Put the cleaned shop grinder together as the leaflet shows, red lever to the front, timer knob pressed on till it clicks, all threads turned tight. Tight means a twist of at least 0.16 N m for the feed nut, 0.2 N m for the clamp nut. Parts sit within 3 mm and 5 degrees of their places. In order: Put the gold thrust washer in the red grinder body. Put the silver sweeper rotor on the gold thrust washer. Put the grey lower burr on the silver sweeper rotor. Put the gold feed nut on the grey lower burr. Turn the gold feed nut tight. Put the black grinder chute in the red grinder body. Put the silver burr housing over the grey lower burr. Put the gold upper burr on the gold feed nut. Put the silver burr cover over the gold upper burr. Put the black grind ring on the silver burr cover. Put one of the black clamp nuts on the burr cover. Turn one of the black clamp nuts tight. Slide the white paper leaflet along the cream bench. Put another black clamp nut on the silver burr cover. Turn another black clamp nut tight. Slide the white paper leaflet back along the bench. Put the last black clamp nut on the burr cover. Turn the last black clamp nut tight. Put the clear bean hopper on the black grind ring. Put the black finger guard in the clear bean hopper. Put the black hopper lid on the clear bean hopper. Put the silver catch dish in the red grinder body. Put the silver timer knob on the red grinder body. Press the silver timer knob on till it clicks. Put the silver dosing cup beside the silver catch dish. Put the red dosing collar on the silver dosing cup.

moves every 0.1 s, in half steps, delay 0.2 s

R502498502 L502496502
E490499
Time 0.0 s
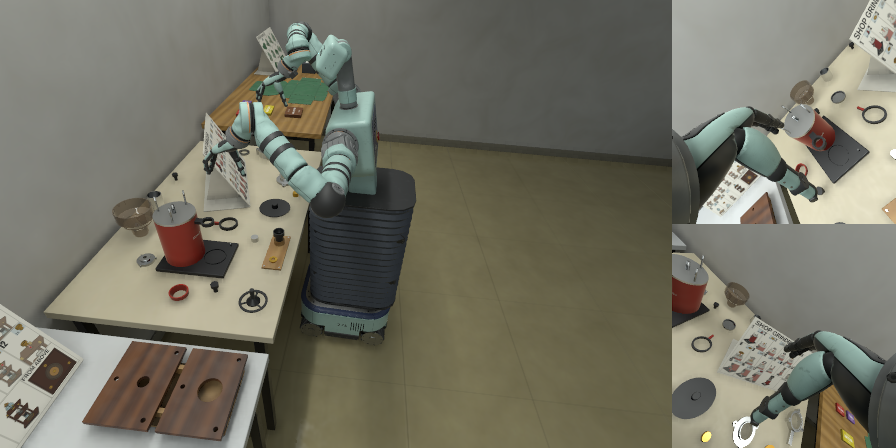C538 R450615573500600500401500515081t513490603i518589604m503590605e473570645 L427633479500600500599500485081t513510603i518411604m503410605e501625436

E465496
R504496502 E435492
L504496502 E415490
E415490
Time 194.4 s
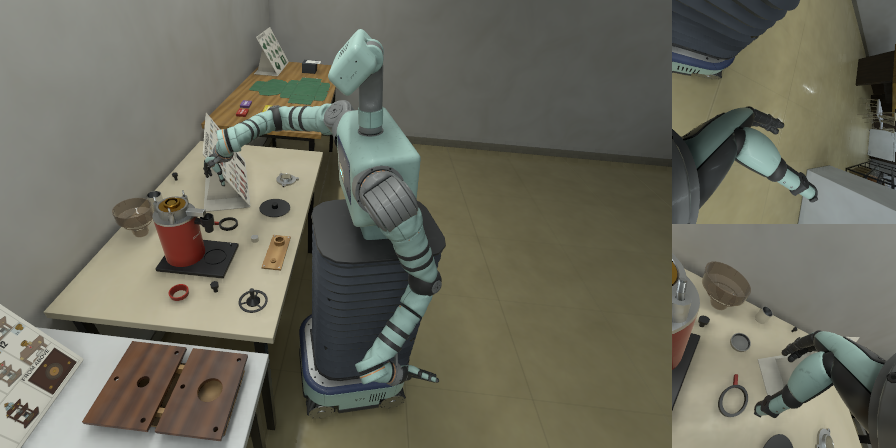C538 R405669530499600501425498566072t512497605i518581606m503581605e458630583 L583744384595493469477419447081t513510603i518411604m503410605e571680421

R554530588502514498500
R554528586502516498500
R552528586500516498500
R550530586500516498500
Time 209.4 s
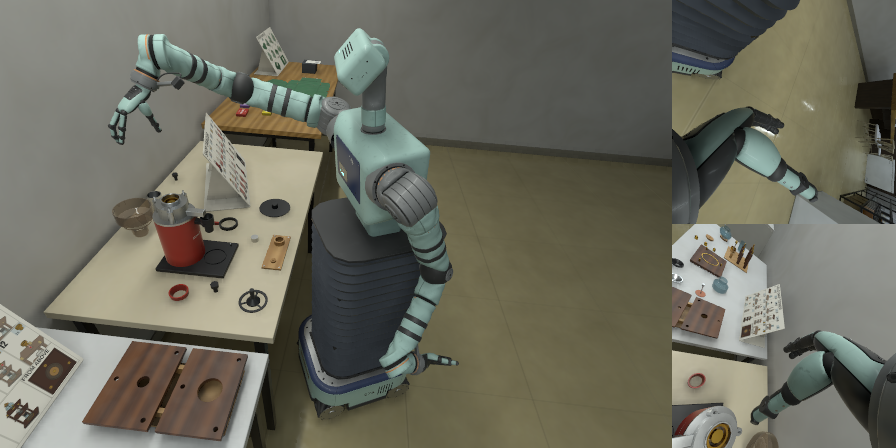C538 R382599458498600502438500421081t513491604i518588605m503588605e430590531 L604744401599493490489419443081t513510603i518411604m503410605e585680436

B492487576
B491487576
B491487575
B492488571
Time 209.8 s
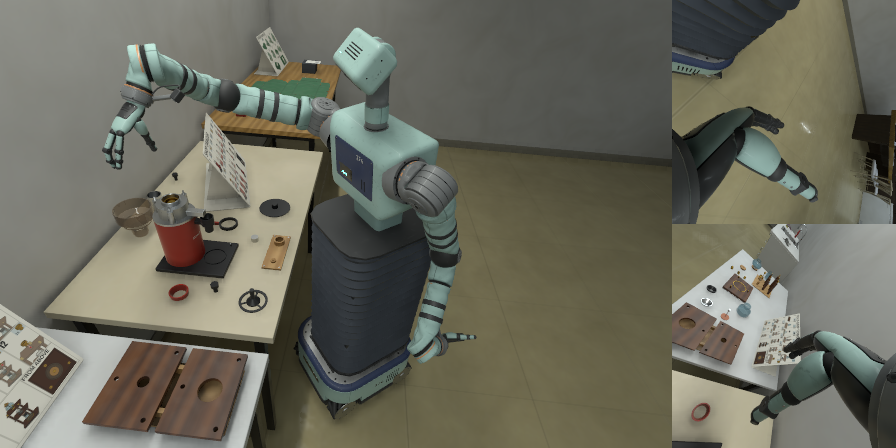C538 R394599429498600501458500409081t513491604i518588605m503588605e423590511 L623744426599493513502419442081t513510603i518411604m503410605e596680454

B493489567
B494490561
B494491553
B495492543
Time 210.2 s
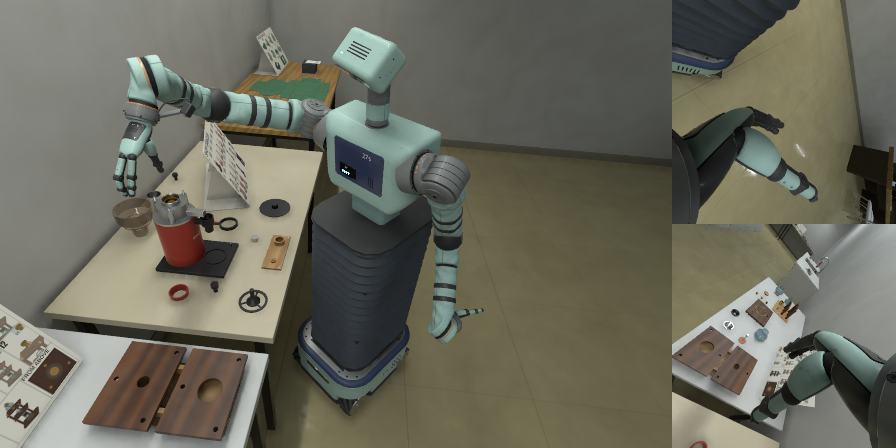C538 R409599406498600501478500402081t513491604i518588605m503588605e420590492 L634744450594493534514419444081t513510603i518411604m503410605e601680473

B496494533
B497496523
B499498512
hold
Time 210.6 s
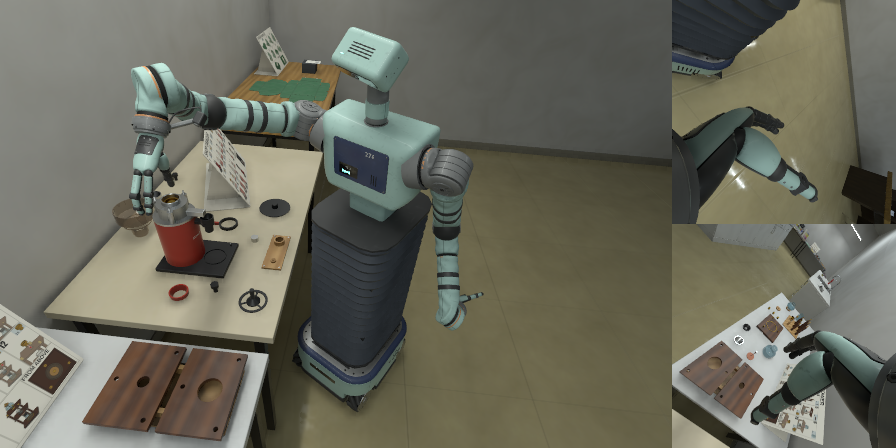C538 R419599396498600500489500401081t513491604i518588605m503588605e421590482 L637743464590493544520419446081t513510603i518411604m503410605e603680483

hold
hold
hold
R504500505500498500500
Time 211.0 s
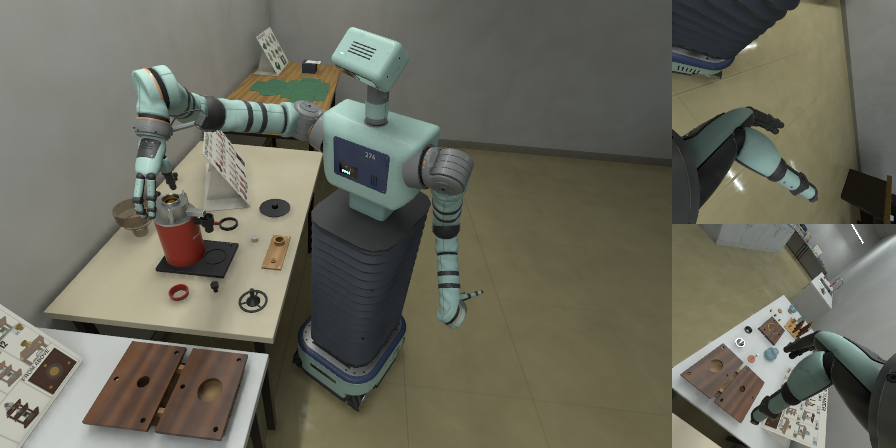C538 R419599394498600500489500401081t513491604i518588605m503588605e421590482 L637744465589493544521419446081t513510603i518411604m503410605e603680483

R513518510500490500500
R525538517500482500500
R535554527500472500500
R539564537500466500500
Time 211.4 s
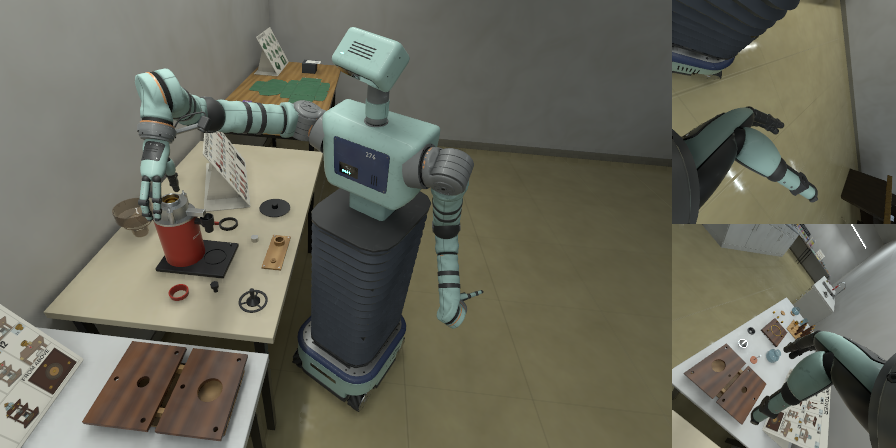C538 R422604396497600500497500400081t513491604i518588605m503588605e418594484 L637744465590493544521419446081t513510603i518411604m503410605e603680483

R539564552501464498500
R534558561501462498500
R531554566500462497500
R527552568501462498500
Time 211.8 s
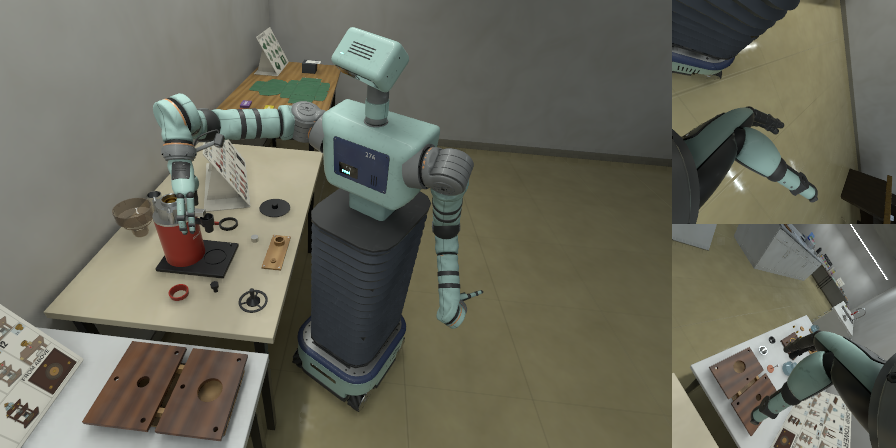C538 R430618407497600499524500403081t513491604i518588605m503588605e412605494 L637744465590493544521419446081t513510603i518411604m503410605e603680483

R522550567501462498500
R519546567501462498500
R517544568503462500500
R514542568503462500500
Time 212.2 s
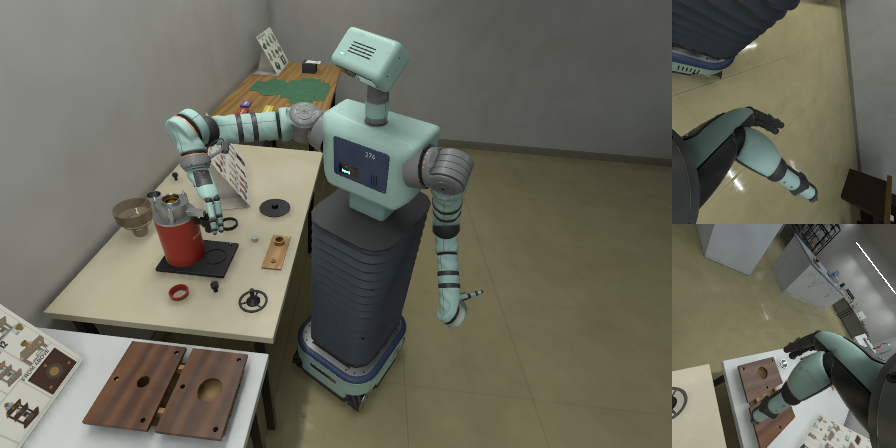C538 R435630421498600498550499414081t513491604i518588605m503588605e408615506 L637744465590493544521419446081t513510603i518411604m503410605e603680483

R510538570501462498500
R508536569501462498500
R504536568503462500500
R501534566503462500500
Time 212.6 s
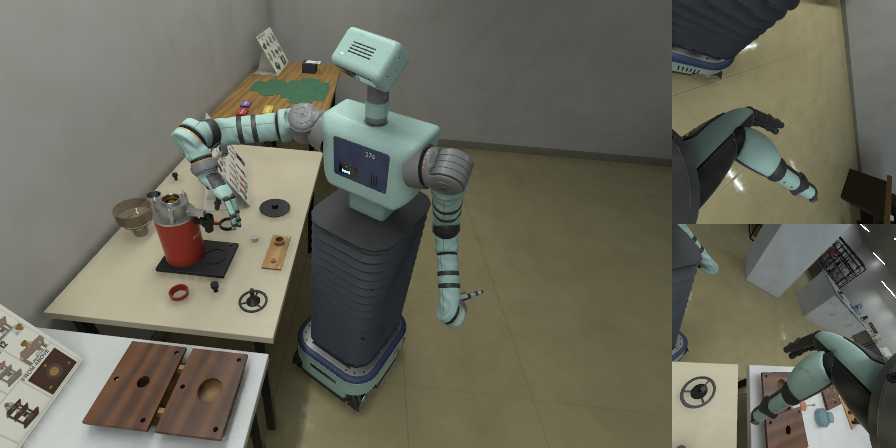C538 R437639436498600497573500431081t513491604i518588605m503588605e407621518 L637744465590493544521419446081t513510603i518411604m503410605e603680483

R501532566503462500500
R498530566503464500500e504518541
R495528564501464498500
R493526562501462498500
